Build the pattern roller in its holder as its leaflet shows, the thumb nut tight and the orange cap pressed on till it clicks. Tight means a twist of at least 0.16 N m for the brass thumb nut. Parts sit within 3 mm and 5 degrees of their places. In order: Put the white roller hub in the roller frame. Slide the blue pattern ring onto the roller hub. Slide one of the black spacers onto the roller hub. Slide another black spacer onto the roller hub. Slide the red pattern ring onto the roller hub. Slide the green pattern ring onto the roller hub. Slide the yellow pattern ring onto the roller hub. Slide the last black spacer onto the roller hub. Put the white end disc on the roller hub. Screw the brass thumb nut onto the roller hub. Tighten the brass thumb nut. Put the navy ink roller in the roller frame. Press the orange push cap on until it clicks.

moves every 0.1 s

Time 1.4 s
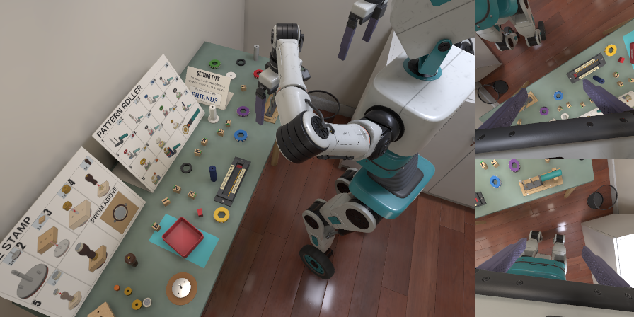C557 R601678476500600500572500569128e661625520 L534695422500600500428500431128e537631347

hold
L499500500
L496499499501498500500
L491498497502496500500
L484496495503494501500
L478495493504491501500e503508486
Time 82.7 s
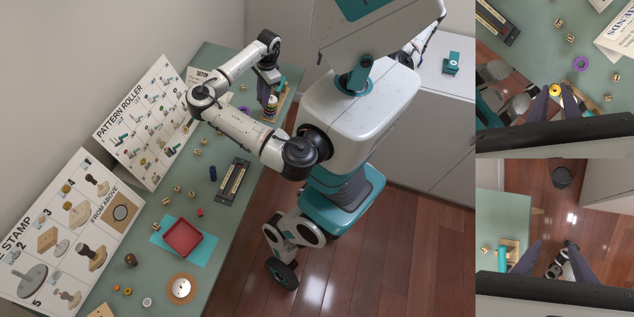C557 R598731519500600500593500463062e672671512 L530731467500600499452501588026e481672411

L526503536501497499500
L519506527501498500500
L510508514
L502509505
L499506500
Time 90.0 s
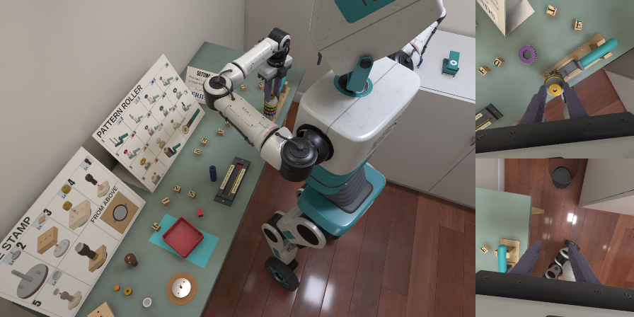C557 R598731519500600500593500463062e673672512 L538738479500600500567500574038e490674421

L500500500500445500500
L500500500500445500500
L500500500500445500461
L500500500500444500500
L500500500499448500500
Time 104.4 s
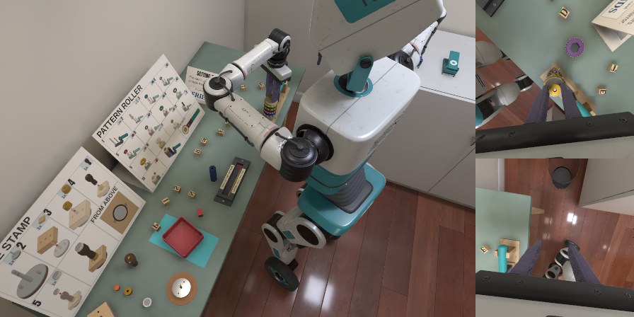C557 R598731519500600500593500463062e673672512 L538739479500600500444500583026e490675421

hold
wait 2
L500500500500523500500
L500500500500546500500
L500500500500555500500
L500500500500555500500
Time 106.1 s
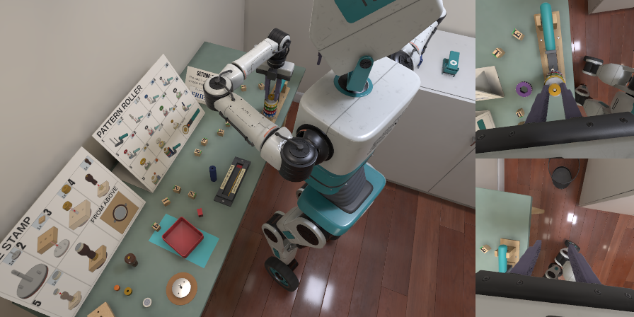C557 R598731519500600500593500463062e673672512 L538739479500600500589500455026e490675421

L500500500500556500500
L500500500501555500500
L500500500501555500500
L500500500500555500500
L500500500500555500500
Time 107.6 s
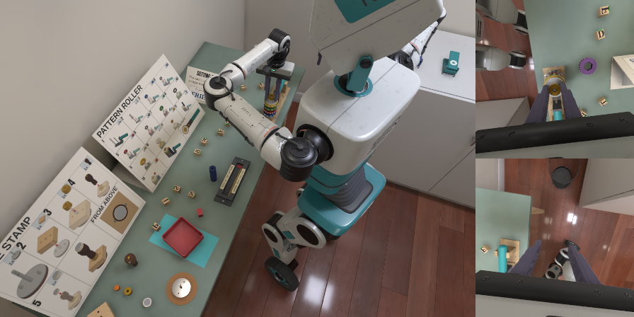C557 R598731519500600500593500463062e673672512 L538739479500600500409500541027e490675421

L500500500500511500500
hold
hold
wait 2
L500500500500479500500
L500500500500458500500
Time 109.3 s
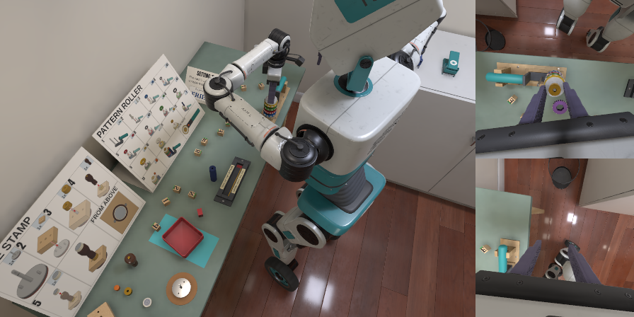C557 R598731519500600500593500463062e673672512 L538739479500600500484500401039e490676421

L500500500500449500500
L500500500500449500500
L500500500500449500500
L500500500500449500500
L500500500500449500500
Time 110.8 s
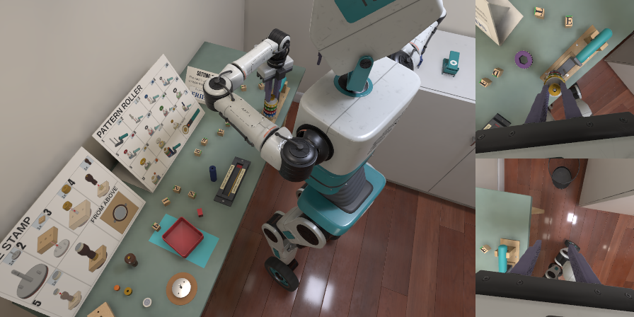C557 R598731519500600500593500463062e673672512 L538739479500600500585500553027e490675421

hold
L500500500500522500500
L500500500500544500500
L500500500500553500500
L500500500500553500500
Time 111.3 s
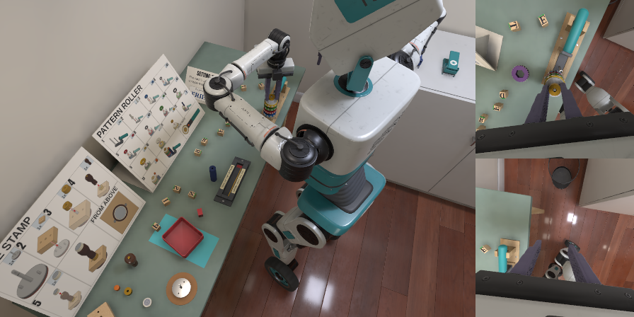C557 R598731519500600500593500463062e673672512 L538739479500600500600500503027e490675421

L500500500500553500500
L500500500500553500500
L500500500501553500500
L500500500501553500500
L500500500500553500500
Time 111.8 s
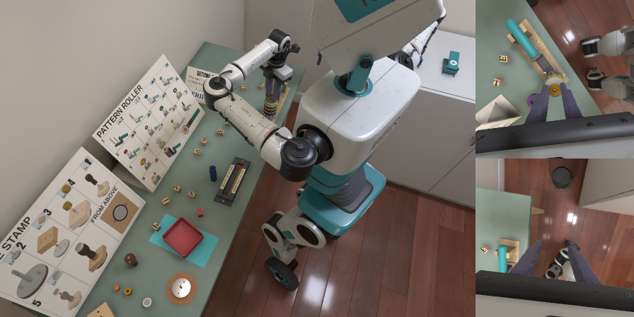C557 R598731519500600500593500463062e673672512 L538739479500600500565500424027e490675421

L500500500500553500500
L500500500500554500500
L500500500500554500500
L500500500500553500500
L500500500500553500500
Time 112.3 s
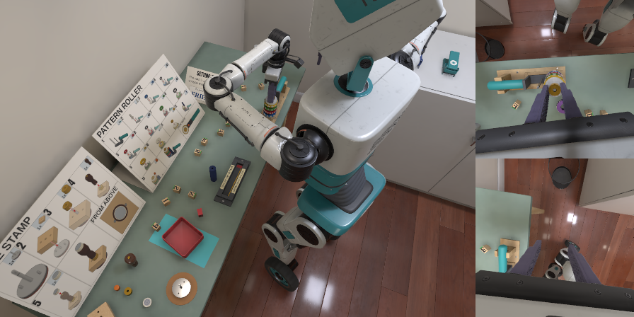C557 R598731519500600500593500463062e673672512 L538739479500600500462500408027e490675421

L500500500501553500500
L500500500501553500500
L500500500500553500500
L500500500500551500500
L501500500500538500500
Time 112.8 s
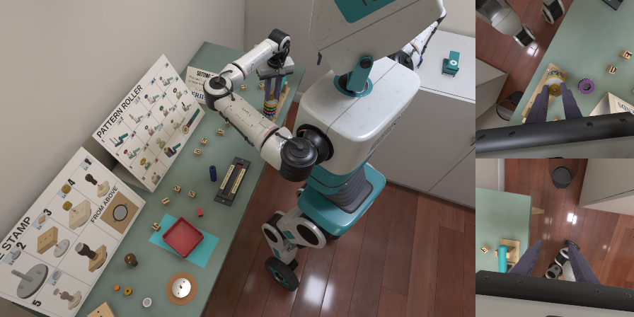C557 R598731519500600500593500463062e673672512 L538740479500600500404500471027e490675421

L501500500500522500500
L501500500500510500500
hold
hold
L500500500500512500500
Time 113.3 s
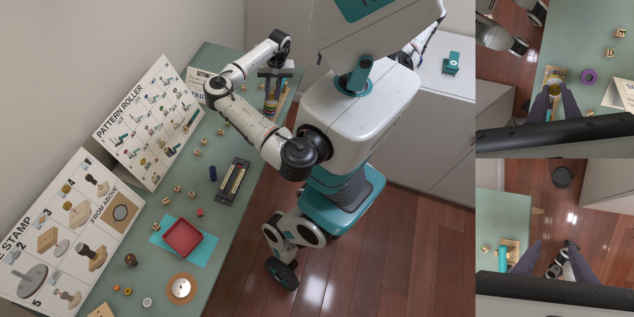C557 R598731519500600500593500463062e673672512 L538740479500600500400500500026e490675421

L500500500500524500500
L500500500500528500500
L501500500500528500500
L501500500500524500500
L501500500500517500500
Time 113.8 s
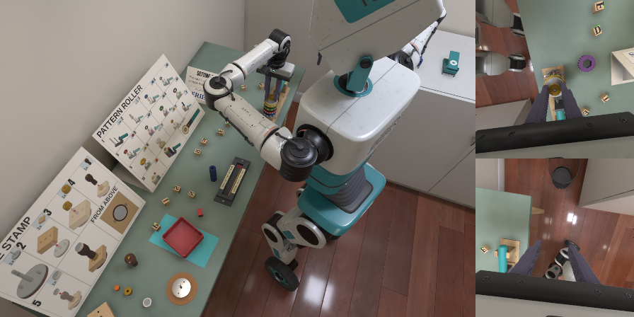C557 R598731519500600500593500463062e673672512 L538740479500600500410500543027e490675421

L500500500500509499500
hold
L500500500500501500500
hold
L500500500500500500512
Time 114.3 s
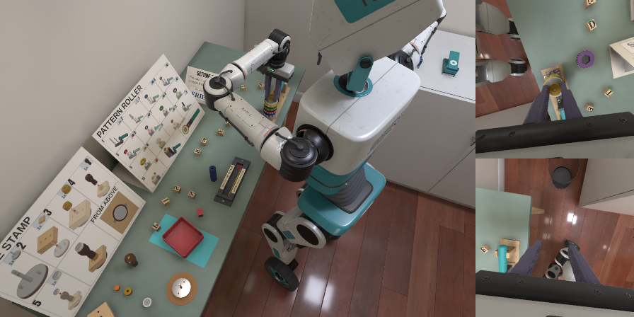C557 R598731519500600500593500463062e673672512 L538740479500600500414500551026e490675421

hold
hold
hold
hold
hold
L500500500500482500500
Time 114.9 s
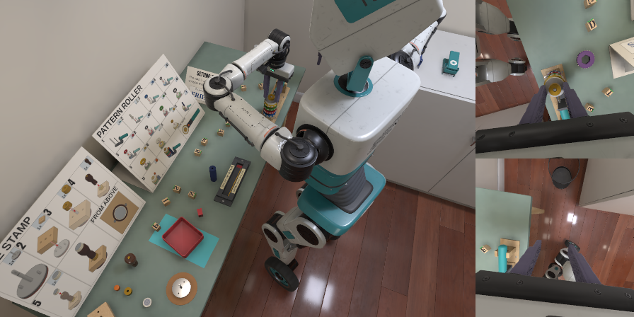C557 R598731519500600500593500463062e673672512 L538740479500600500414500551038e490675421

L500500500500464500500
L500500500500457500500
L500500500500457500500
L500500500500457500500
L500500500500457500461
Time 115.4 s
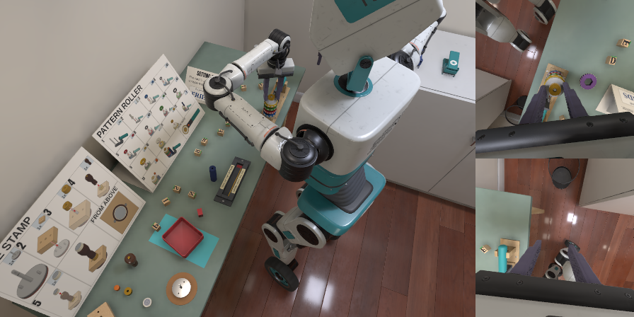C557 R598731519500600500593500463062e673672512 L538740479500600500401500486038e490675421

L500500500500456500500
L500500500500459500500
L500500500500475499500
L500500500500491500500
L500500500500498500500
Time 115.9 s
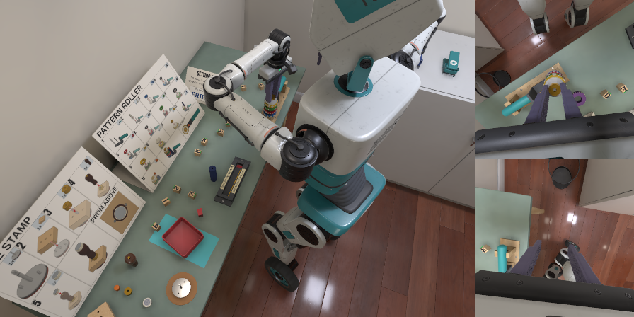C557 R598731519500600500593500463062e673672512 L538740479500600500428500430027e490675421

hold
hold
hold
L500500500500518500500
L500500500500537500500
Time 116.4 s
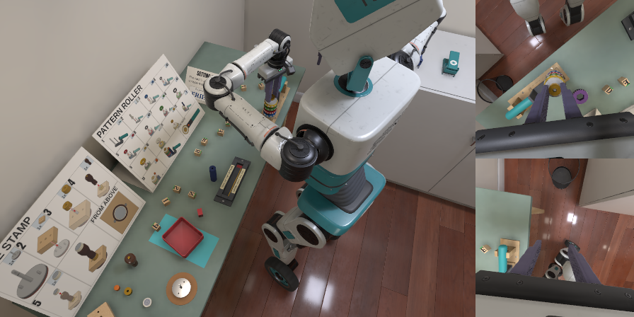C557 R598731519500600500593500463062e673672512 L538740479500600500422500438027e490675421

L500500500500545500500
L500500500500544500500
L501500500500534500500
L501500500500521500500
L501500500500510500500
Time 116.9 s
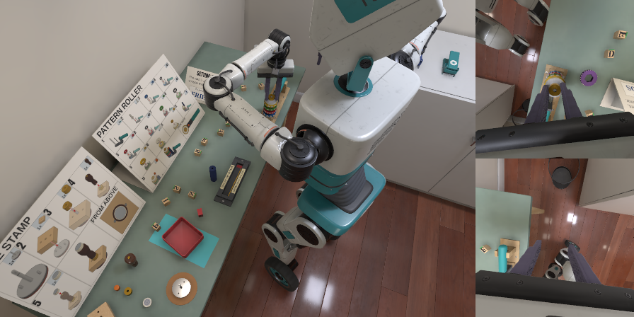C557 R598731519500600500593500463062e673672512 L538740479500600500400500499027e490675421

hold
hold
L500500500500500500512
hold
hold
hold
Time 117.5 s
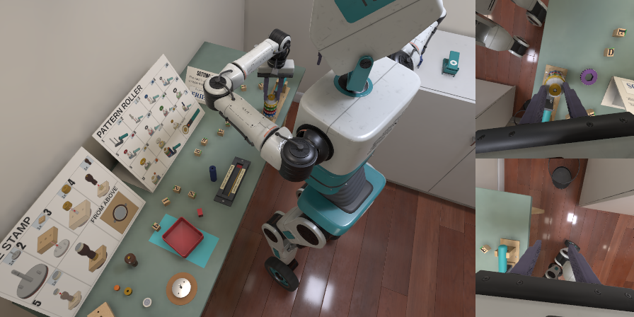C557 R598731519500600500593500463062e673672512 L538740479500600500400500501038e490675421

hold
hold
L500500500500478500500
L500500500500456500500
L500500500500447500500
L500500500500447500500
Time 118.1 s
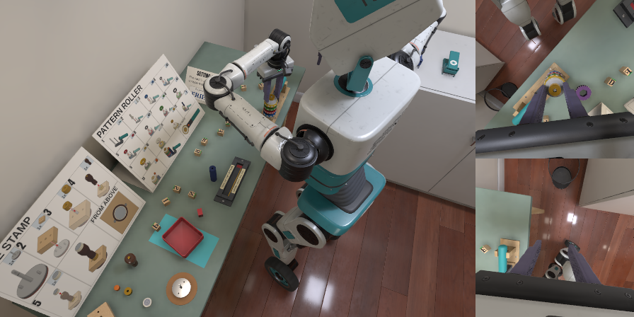C557 R598731519500600500593500463062e673672512 L538740479500600500418500442038e490675421

L500500500500447500500e500504501
L500500500500447500500
L500500500500446499500
L500499501500446500500
L500500500500447500500
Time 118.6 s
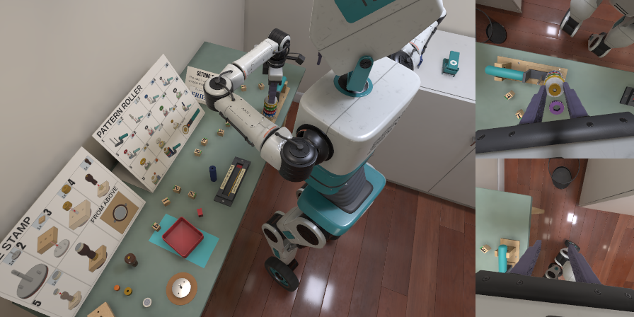C557 R598731519500600500593500463062e673672512 L538739479500600500505500400038e491676421

L500500500500447500500
L500500500500447500500
L500500500500447500500
L500500500500447500500
L500500500500446500500
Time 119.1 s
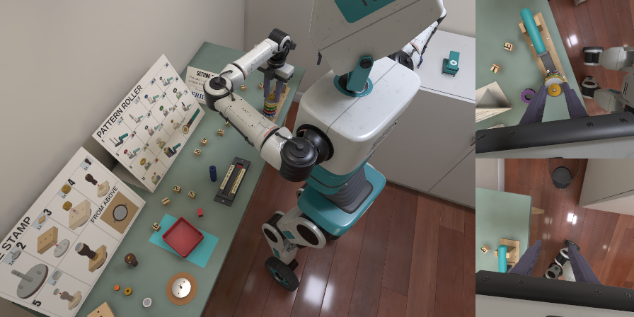C557 R598731519500600500593500463062e673672512 L538739479500600500581500442038e490675421

L500500500500446500500
L500500500500447500500
L500500500500447500500
L500500500500447501500
L500500500500447501500
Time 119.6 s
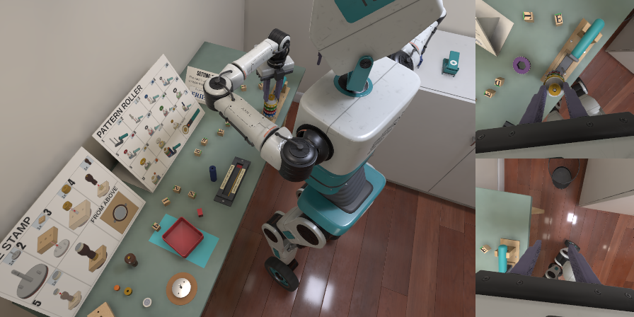C557 R598731519500600500593500463062e673672512 L538739479500600500588500547038e490675421

L500500500500447500500
L500500500500447500500
L500500500500446500500
L501500500500446500500
L500500500500447500461
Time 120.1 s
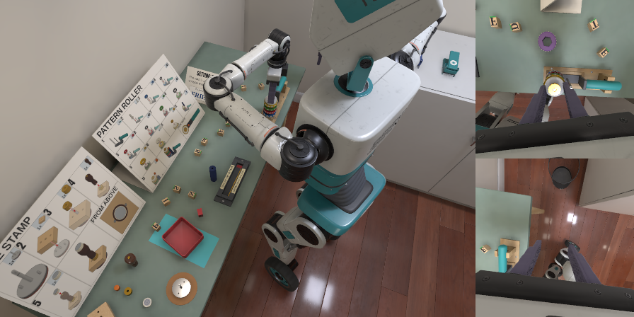C557 R598731519500600500593500463062e673672512 L538739479500600500508500600038e490675421

L500500500500447500500
L500500500500450500500e499503500
L500500500500469500500
L500500500500489500500
hold
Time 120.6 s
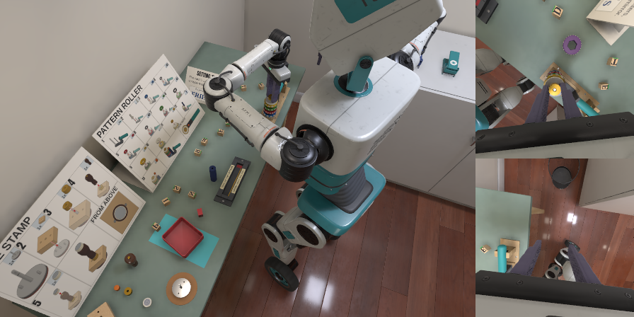C557 R598731519500600500593500463062e673672512 L538739479500600500453500588026e490676421

hold
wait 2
L499500500500521500500
L499500500500543500500
L501500500500552500500
L501500500500553500500
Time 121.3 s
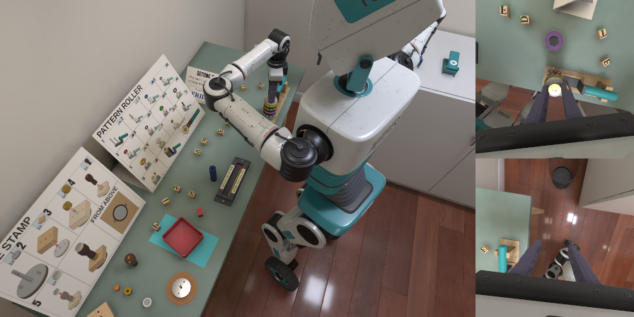C557 R598731519500600500593500463062e673672512 L538739479500600500510500600027e490676421

L500500500500553500500
L500500500500553500500
L500500500500553500500
L501500501501553500500
L501500501501553500500
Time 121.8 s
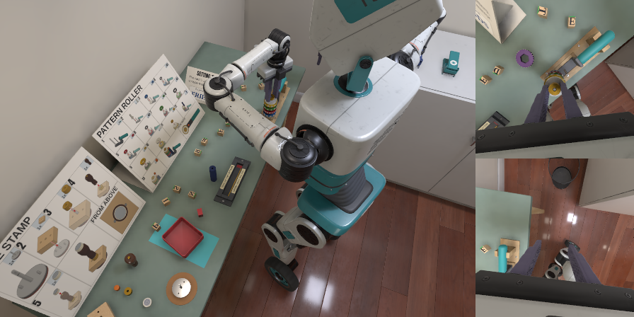C557 R598731519500600500593500463062e672672512 L538739479500600500588500547027e490675421

L501500501500553500500
L500500500500553500500
L501500500500551499500
L501500500500535500500
L501500500500518500500
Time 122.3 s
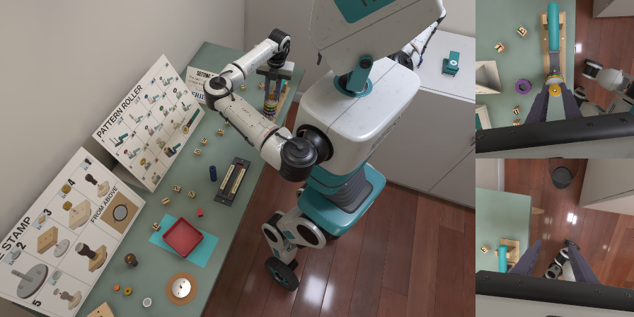C557 R598731519500600500593500463062e673672512 L538739479500600500596500471027e491675421

L501500500500510500500
L500500500500507499500
hold
hold
hold
L501500499500501500515
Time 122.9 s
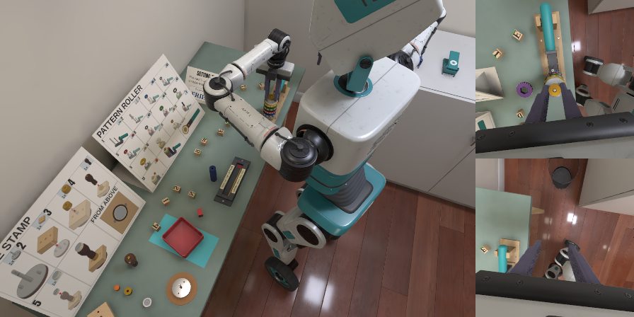C557 R598731519500600500593500463062e673672512 L538739479500600500593500464027e490675421

hold
hold
L500499500
hold
hold
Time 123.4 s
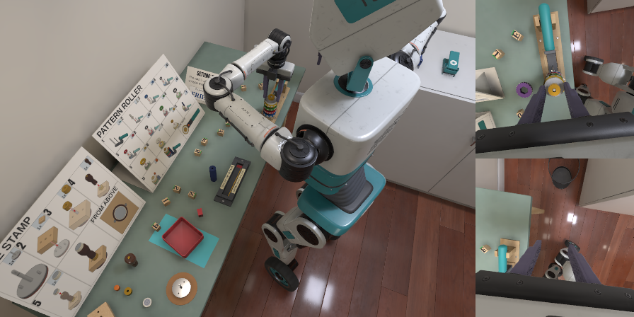C557 R598731519500600500593500463062e673672512 L538739479500600500593500463042e490675421

hold
hold
L499487499500496500497
L496476495500492500497
L487479482500490500500
L478489469500488500500
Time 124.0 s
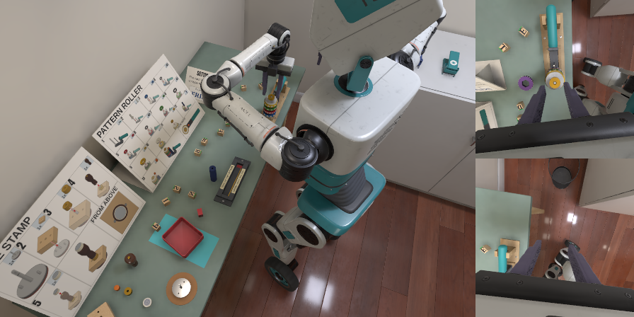C557 R598731519500600500593500463062e673672512 L537733477500600501596500470042e487672418

L471496461499486500500
L469500458499486500500
L469503456499487500500
L469505456499487500500
L469506456499486500500
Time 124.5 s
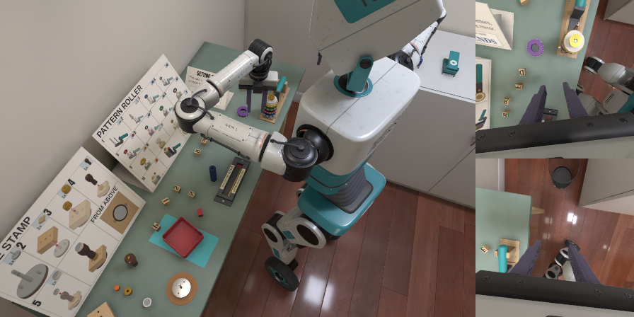C557 R598731519500600500593500463062e673672512 L520732453500600501600500497039e472673395

L469507456499486500500
L469507456499487500500
L469507457498487500500
L469507457498486500500
L470508456499486500500
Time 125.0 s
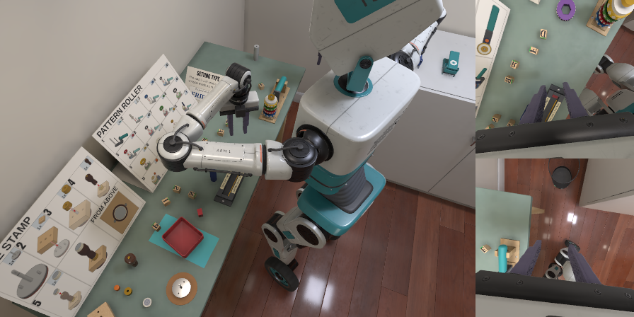C557 R598731519500600500593500463062e673672512 L503736430500600500597500523039e465676365

L470507456499487500500
L469507457499487500500
L469507458499487500500
L470507459499487501500
L476505466499490501500
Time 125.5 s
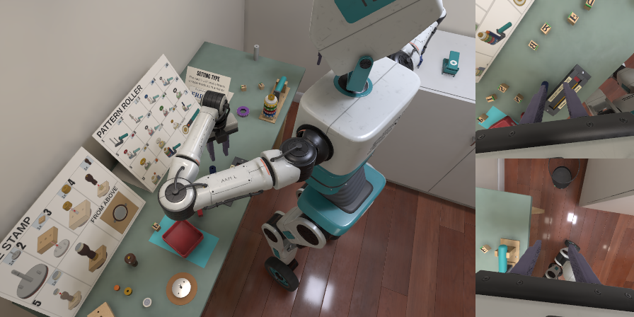C557 R598731519500600500593500463062e673672512 L487740406500600500588500547039e471677333

L484503477500493500500
L492502489500496500500
L497501496
hold
hold
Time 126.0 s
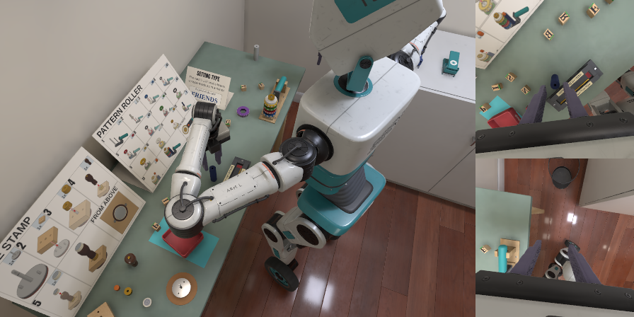C557 R598731519500600500593500463062e673672512 L482741400500600500585500553039e475677324

L500507501
L500515501
L500521501
L500524500
L500519500
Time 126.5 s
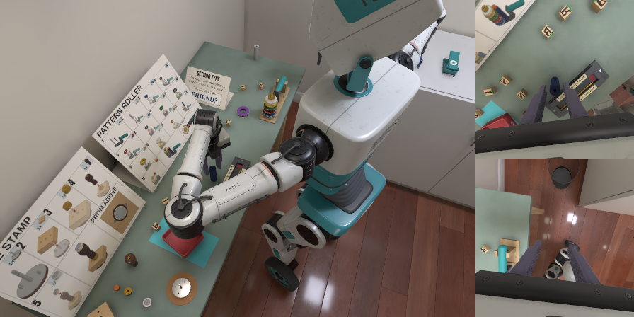C557 R598731519500600500593500463062e673672512 L482750400500600500585500553039e475679325

L500512500500500500461
L501506500
L500502500
hold
hold
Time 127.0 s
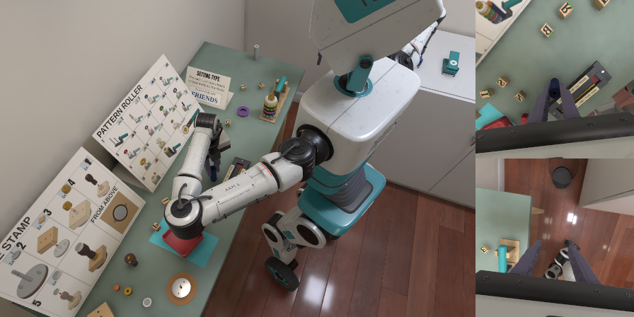C557 R598731519500600500593500463062e673672512 L482752400500600500585500553022e474680325

L500500500
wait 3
L500488500
L500474500
L500460500500503500500e499488500
L501452502500506500500e496487505
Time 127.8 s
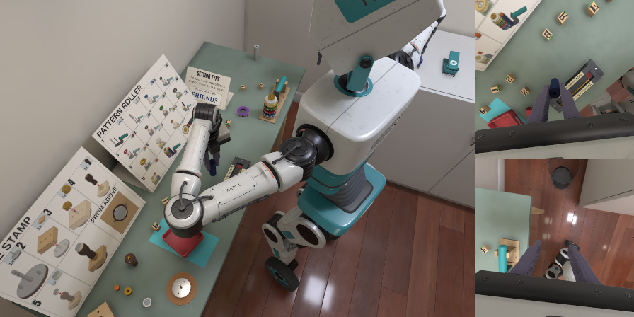C557 R598731519500600500593500463062e673671512 L482739400500600501587500550022e475677325

L507455510499509500500e493487516
L514466519499511500500e486491529
L521479532499513500500e482492545
L528489542500513499500
L531492546500513499500
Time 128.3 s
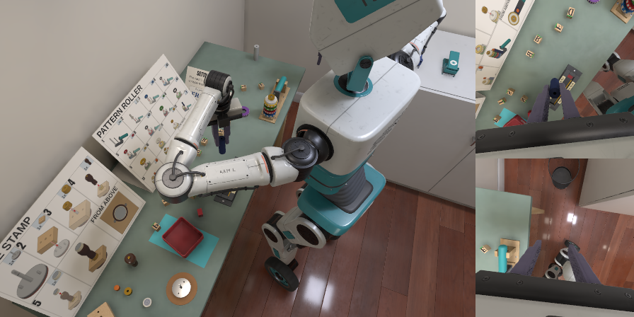C557 R598731519500600500593500463062e673672512 L493725415500600499595500530022e467672343

L531492546501512500500
L531492545501512500500
L531493545501513500500
L531493546501513499500
L531493546501512499500
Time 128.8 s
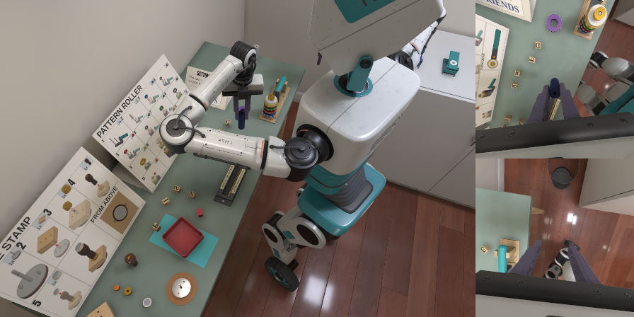C557 R598731519500600500593500463062e672672512 L509721440500600499600500506022e466669377

L530493545501512500500e516490552
L530493545501513500500
L531495546501513500500
L531496546501512500500
L530497546501512500500
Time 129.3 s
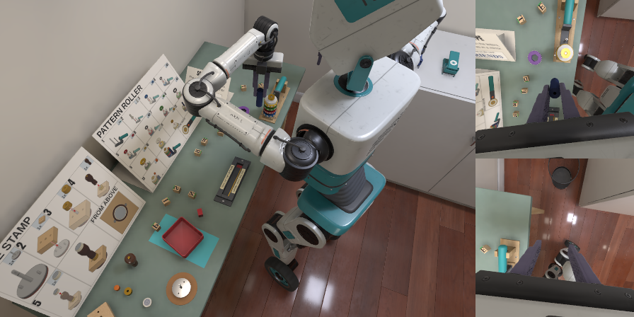C557 R598731519500600500593500463062e672671512 L526718465500600499599500483022e478665406

L530498546501513500500
L530500546502513500500
L529501544502512500500
L522505535501509500500
L514509524501506500500
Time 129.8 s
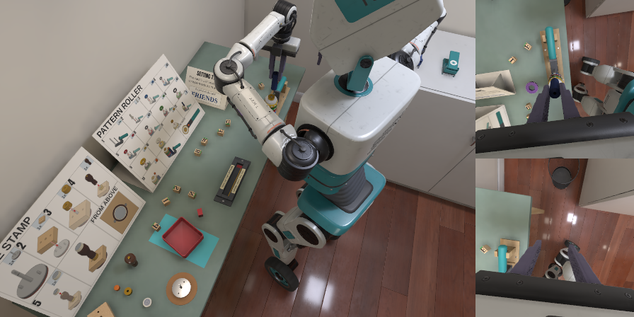C557 R598731519500600500593500463062e672671512 L541719487500600498593500463022e498663426

L506510512
L500508504
L499505500
hold
hold
hold
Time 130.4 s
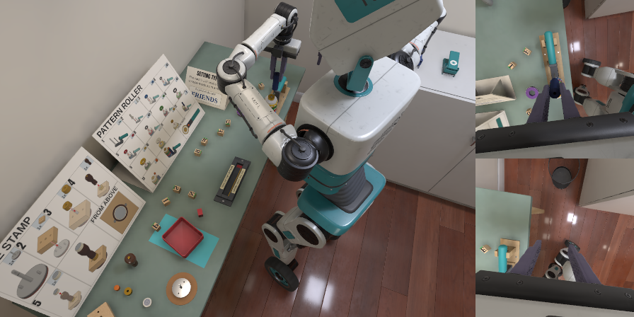C557 R598731519500600500593500463062e673672512 L542722488500600500592500462022e500665427

L500508500
L500516500
L500517500
L500512501
L500509500
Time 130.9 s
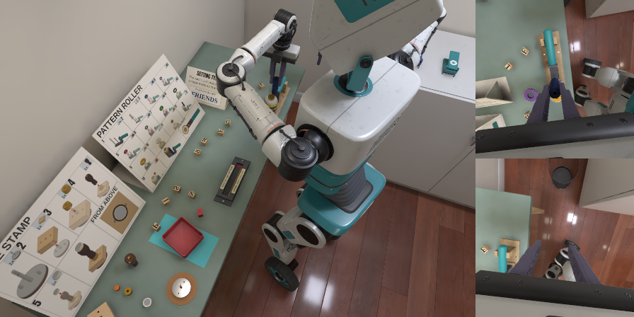C557 R598731519500600500593500463062e673672512 L542728489500600500592500462022e499668427

L500506500
hold
hold
L500503500500523500500
L500503500500546500500
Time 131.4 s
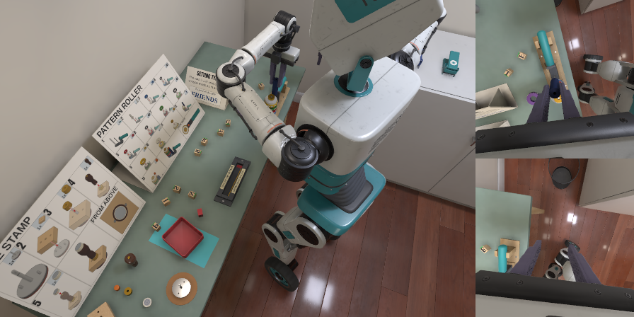C557 R598731519500600500593500463062e673671512 L542729489500600500587500450022e499669427

L499503500500554500500
L499503500500555500500
L499503500500555500500
L499503500500555500500
L499503500500555500500
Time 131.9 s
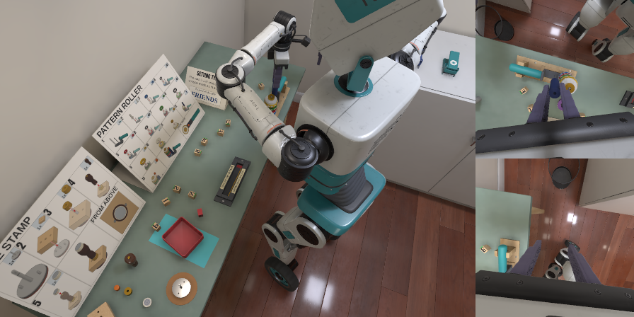C557 R598731518500600500593500463062e673672512 L542729488500600500493500400022e499669427

L499503501500548500500
L499503501500509500500
L500503501500468500500
L500503500500449500500
L500503500500445500500
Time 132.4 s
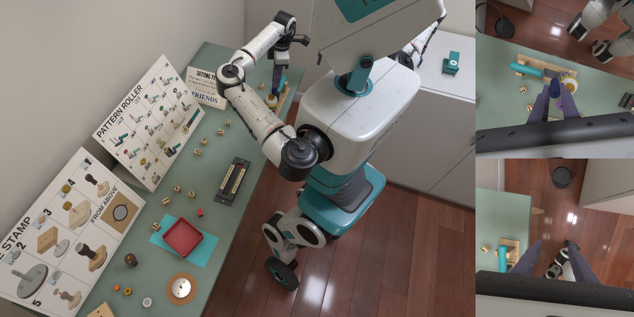C557 R598731519500600500593500463062e673672512 L542729489500600500516500401022e499669427

L500503500500444500500
L500503500500444500500
L500503500500444500500
L501503500500448499500
L501503500500467499500
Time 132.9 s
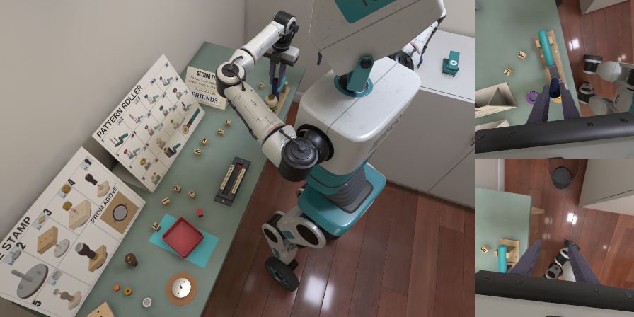C557 R598731519500600500593500463062e673672512 L542730488500600500590500457022e499668427

hold
hold
L500499500500499500500
hold
hold
